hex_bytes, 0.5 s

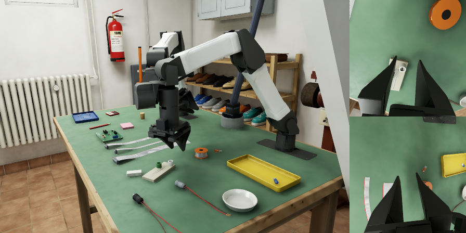R 66 245 960, 61 78 -18, 50 -54 -67, 30. L 1 315 768, 0 100 2, 86 1 -51, 38. Camera 372, -1 27 96, 100 3 0

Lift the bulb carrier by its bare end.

7FC8047FE8008047F89B66F87B580D7FC7E9864274
